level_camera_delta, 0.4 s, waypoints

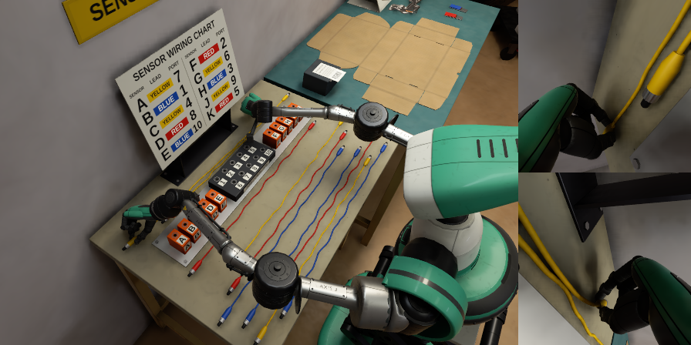R 10 938 1049, 37 73 58, -83 -2 55, 0, tips 6 38 122, 21 55 125, 7 45 63, -10 43 56, -22 41 51. L -343 940 510, -37 78 -50, 81 1 -59, 0, tips 15 -37 124, 17 -59 126, 6 -44 69, -10 -40 62, -21 -40 55. Base. Camera 1805, 1 78 63, 100 -2 0

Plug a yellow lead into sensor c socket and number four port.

R508495493500500499500t508517494i499481491m500500500r500500500l501499501 L500494501500500499500t503480492i503521491m500500496r500500497l500499497 B500500500
